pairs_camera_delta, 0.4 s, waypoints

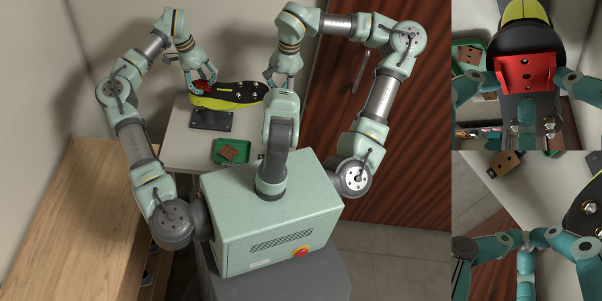R 167 -184 1180, -2 61 79, -31 -75 58, 10, tips 0 -13 145, 11 5 146, -12 6 144. L -64 -219 1279, 35 60 72, -28 -66 69, 39, tips 0 36 146, 27 -20 146, -11 -6 141. Base. Camera 1069, 1 -61 -79

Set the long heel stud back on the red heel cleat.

R: position x=-9 y=-3 z=+3 rotation rx=+0.0 ry=+0.1 rz=+0.0 grip=-10 thumb thumb_x=+2 thumb_y=+20 thumb_z=-12 index index_x=-17 index_y=-17 index_z=-14 middle middle_x=+11 middle_y=-10 middle_z=-8 | L: position x=+0 y=+1 z=+0 rotation rx=-0.1 ry=+0.0 rz=+0.0 grip=+7 thumb thumb_x=+0 thumb_y=+4 thumb_z=+0 index index_x=+4 index_y=-2 index_z=+0 middle middle_x=-4 middle_y=-2 middle_z=+1 | base forward=+0 left=+0 turn_left=+0.0
